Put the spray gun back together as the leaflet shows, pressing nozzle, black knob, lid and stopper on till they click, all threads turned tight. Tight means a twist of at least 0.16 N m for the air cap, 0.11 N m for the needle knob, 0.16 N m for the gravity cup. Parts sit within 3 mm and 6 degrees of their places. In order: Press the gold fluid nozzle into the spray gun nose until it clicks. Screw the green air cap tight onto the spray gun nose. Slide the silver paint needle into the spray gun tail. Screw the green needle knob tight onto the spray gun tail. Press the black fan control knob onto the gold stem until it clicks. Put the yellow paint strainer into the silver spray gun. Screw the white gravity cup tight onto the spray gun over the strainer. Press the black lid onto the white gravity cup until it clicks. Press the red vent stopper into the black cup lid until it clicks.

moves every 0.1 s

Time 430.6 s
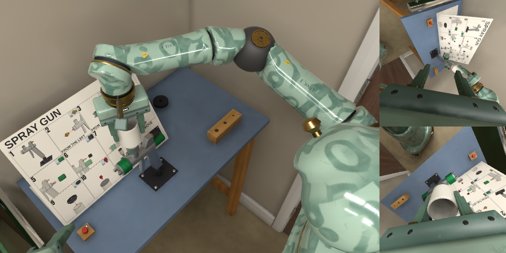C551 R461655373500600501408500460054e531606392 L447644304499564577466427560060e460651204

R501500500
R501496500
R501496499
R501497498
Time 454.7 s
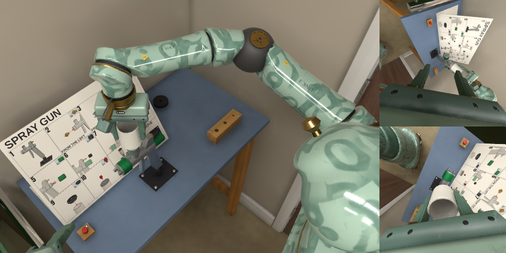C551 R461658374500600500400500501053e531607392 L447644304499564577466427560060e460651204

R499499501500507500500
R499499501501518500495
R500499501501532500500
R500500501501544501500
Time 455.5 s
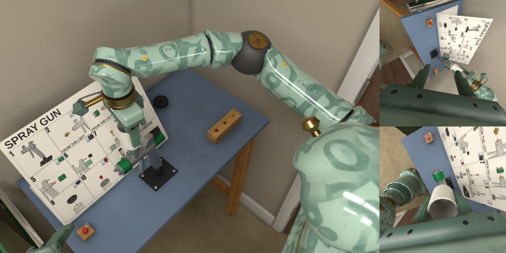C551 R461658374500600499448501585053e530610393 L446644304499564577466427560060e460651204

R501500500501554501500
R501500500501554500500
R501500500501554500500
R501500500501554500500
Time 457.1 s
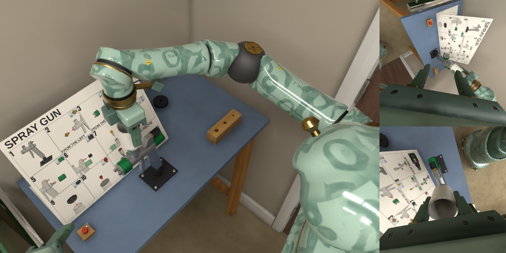C551 R461658374500600500554500416054e529618396 L446644304499564577466427560060e460651204

R501500499500550500500
R501500499501542500500
R501500500501529500500
R502500500501516501500
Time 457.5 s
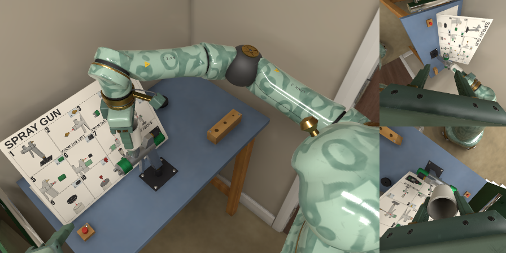C551 R461658374501600499500499400054e528620395 L446645304499564577466427560060e460651204

hold
hold
hold
R501500500501501501523
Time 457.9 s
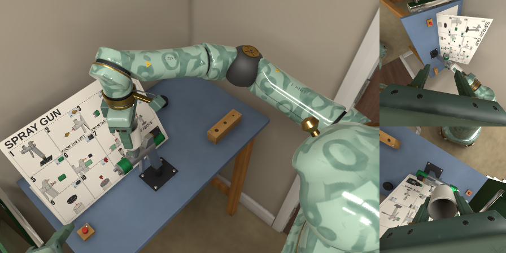C551 R461658374501600499496499400053e528621395 L446645304499564577466427560060e460651204

hold
hold
R500499500
hold
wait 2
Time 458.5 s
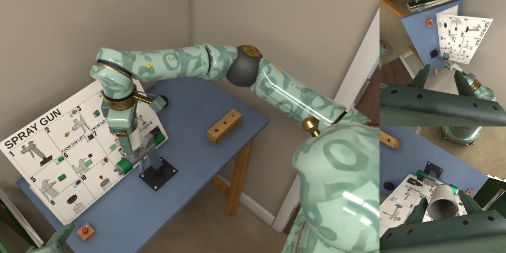C551 R461658374500600500495500400076e529621396 L446644304499564577466427560060e460651204

R501496500
R501491500
R500484499
R500478499
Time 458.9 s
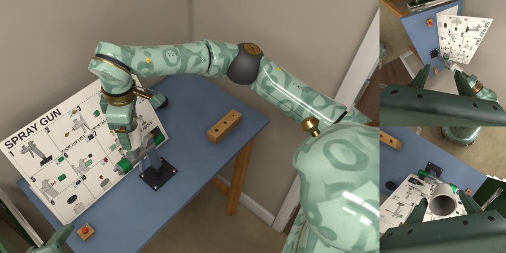C551 R461653374500600500495500400076e528618395 L446644304499564577466427560060e460651204

R500472500
R501467502
R505464506500499499500
R510466513499496498500
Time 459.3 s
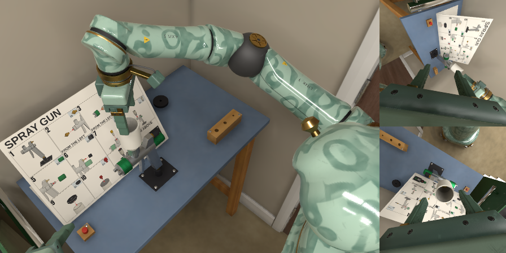C551 R463640375501600500497500400076e529609391 L446644304499564577466427560060e460651204

R519486526500492498500
R526509537501488497500
R527526542504481496500
R525532541507474497500
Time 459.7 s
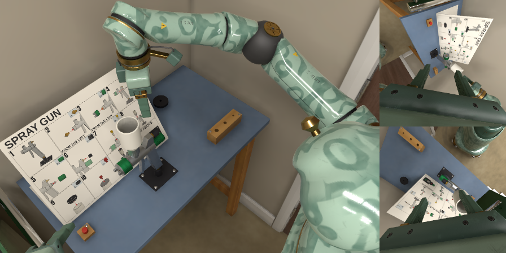C551 R472645391504600504519503402076e537608400 L446644304499564577466427560060e460651204

R522536539509469497500e525518528 Le500501500
R521537538510467497500
R518539539511466497500
R516539539511465498500
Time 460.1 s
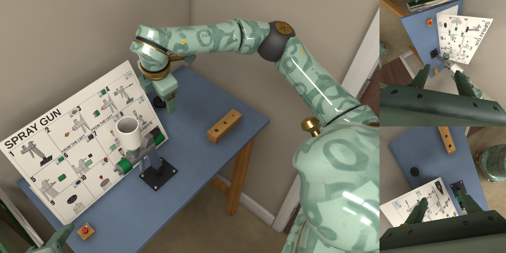C551 R480661407501598521563515423076e548615411 L446644304499564577466427560060e460651204

R515539538511464498500
R513538538512463499500
R511538539513461499500
R509539539514460499500
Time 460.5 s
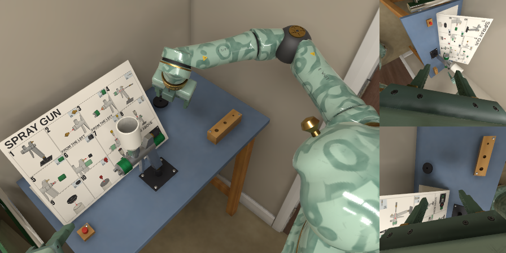C551 R485677424487593536593524472076e561624419 L446644304499564577466427560060e460651204

R506538539515460499500
R503537538515460499500
R500536538515460498500
R497535539515460498500
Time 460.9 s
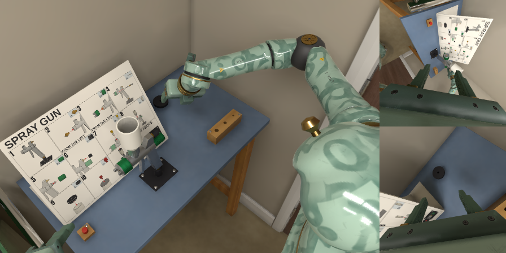C551 R485693440466585541592521533076e574633423 L446644304499564577466427560060e460651204

R492535539515460498500
R488534538515461499500
R484531535514464499500e496514499
R482527530512469499500
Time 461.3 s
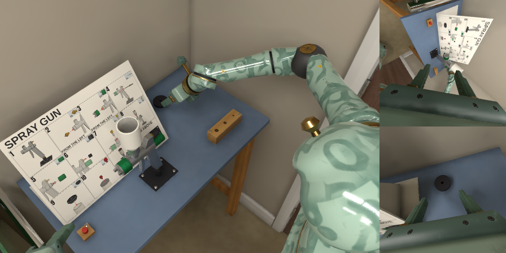C551 R480707455448578534561506579076e577641424 L446644304499564577466427560060e460651204

R483519521509478499500
R488511512506487500500
R494503505503494501500
R498500502
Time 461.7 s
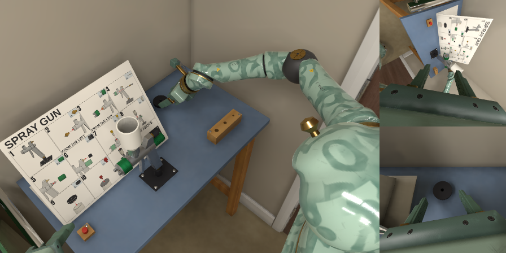C551 R475712460442576530546500589076e572644423 L446644304499564577466427560060e460651204

hold
hold
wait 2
R498502501
R495505502
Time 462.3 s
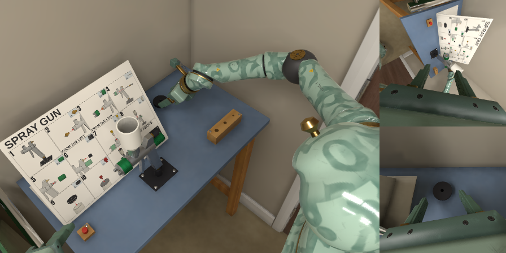C551 R475712460442576531547500588076e571645422 L446644304499564577466427560060e460651204

R490510504
R487514506
R487515506
R489512505
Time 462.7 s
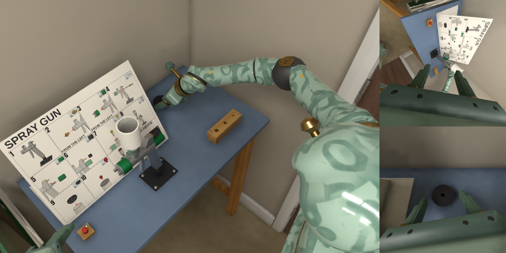C551 R470718462442576530547500588076e564649420 L446644304499564577466427560060e460651204

R493508504
R497504502
R499502501
hold
